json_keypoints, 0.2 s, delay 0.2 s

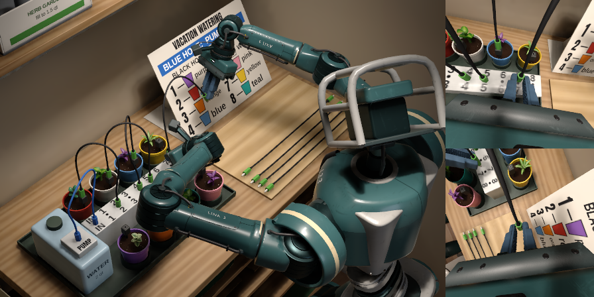R 644 -124 193, 6 39 -92, 99 -13 1, 14. L 579 89 139, 74 -7 -67, -8 -100 1, 14. Base. Camera -446 1020 1488, 48 -54 -69, -74 -67 1
{"right": {"points": [636.6, -169.9, 303.8, 627.6, -121.4, 193.1, 660.8, -125.8, 193.6]}, "left": {"points": [490.3, 96.4, 219.4, 577.3, 71.9, 138.7, 580.0, 105.3, 138.4]}, "base": [0.0, 0.0, 0.000]}

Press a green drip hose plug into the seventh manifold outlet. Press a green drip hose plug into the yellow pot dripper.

{"right": {"points": [636.6, -169.8, 303.8, 634.3, -122.2, 193.2, 654.1, -124.8, 193.5]}, "left": {"points": [489.9, 94.4, 201.2, 577.4, 76.5, 120.5, 579.0, 96.5, 120.4]}}
